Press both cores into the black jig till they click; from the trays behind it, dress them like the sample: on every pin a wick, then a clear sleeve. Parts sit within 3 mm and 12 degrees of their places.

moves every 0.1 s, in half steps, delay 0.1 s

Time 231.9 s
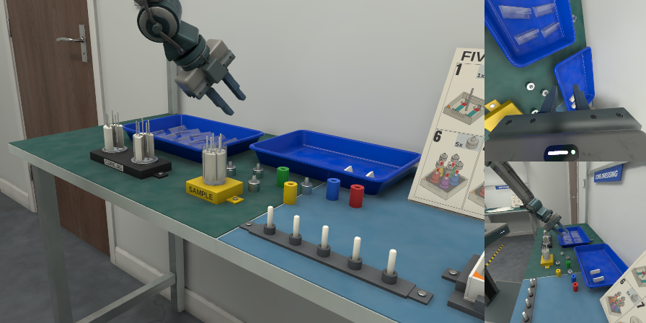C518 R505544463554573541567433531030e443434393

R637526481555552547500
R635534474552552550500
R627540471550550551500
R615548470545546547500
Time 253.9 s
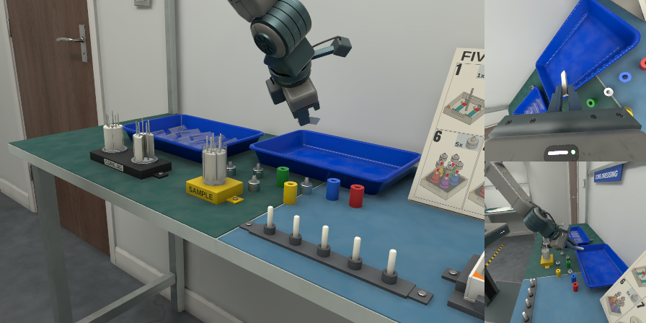C518 R523543449525573564514563423011e445438395

R364468518521556570500
R365474516519556573500
R365478516517556572500
R365484516516556573500
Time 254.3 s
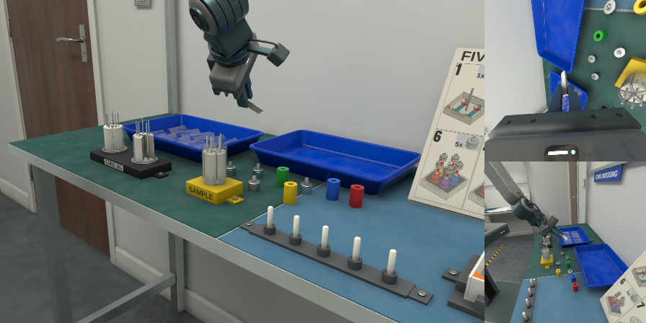C518 R496537452517572567453566441011e432425395

R369488514513556574500
R376492514512554573500
R385498513510552569500
R401504510507546562500
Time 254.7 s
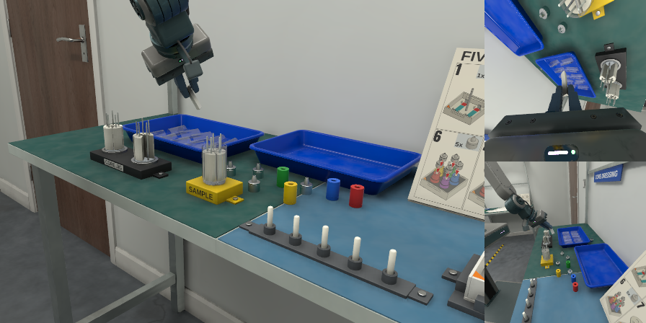C518 R470535456508571570409535475011e422418393

R421508507506538554500
R446512506504528542500
R465514504503520530500
R482514502502512518500
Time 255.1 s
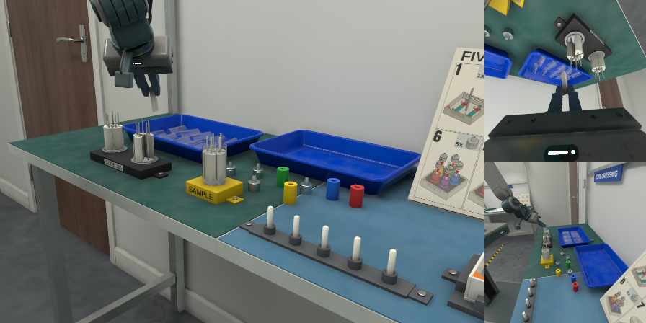C518 R454537457502569572400500503011e421417394

R492510501500506510500
hold
R500502500
hold
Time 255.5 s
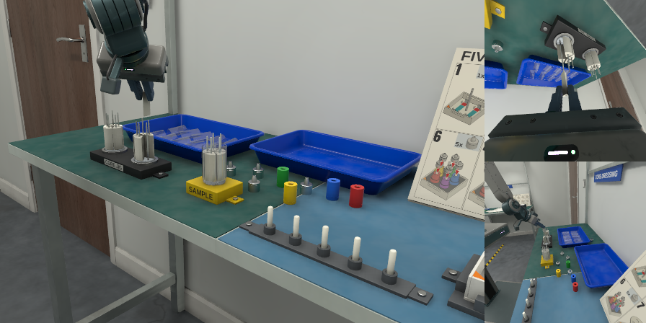C518 R453538458501569572400495505011e422418394

hold
hold
R500504500500508497500
R500510500498514496500
R498514499498514496500
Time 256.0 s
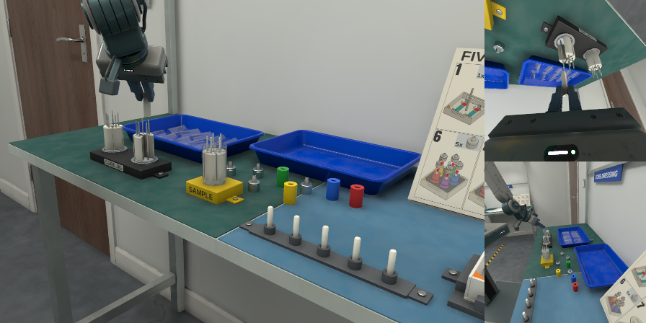C518 R453539458506570571401497512011e421418395

R500516497500510497500
R500514497
R500514500
R502514501
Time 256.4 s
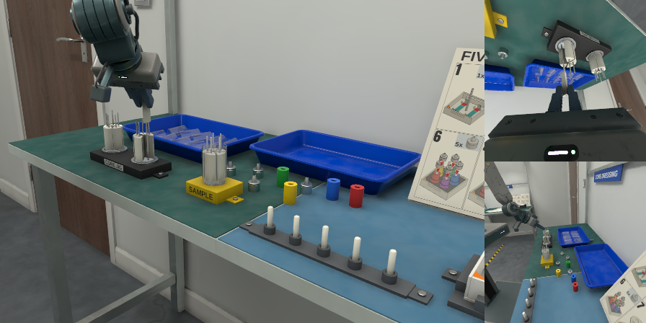C518 R453542457509570571401498515011e422419397

R500518500
R501528498
R501534498
R502528501
